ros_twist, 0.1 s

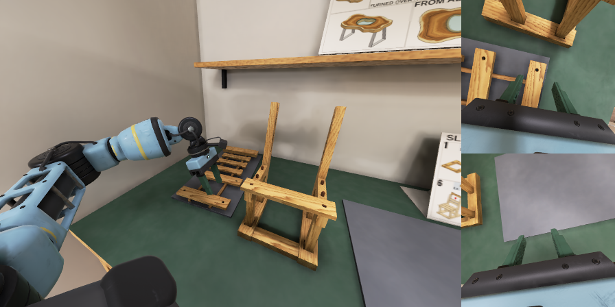R 456 -214 150, 55 16 -82, 28 -96 -1, 52. L 479 399 100, 12 -34 -93, -94 -35 0, 59. Base. Head 43 26. Camera 202 63 434, 66 61 -44, 68 -73 0

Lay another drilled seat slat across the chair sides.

right_twist: {linear: {x: 0.000, y: 0.000, z: 0.000}, angular: {x: 0.00, y: 0.00, z: 0.00}}
right_gripper: {position: 0.052}
left_twist: {linear: {x: -0.002, y: 0.024, z: -0.033}, angular: {x: 0.01, y: 0.03, z: -0.02}}
left_gripper: {position: 0.059}
cmd_vel: {linear: {x: 0.000, y: 0.000}, angular: {z: 0.00}}
head: {pan: 0.00, tilt: 0.00}
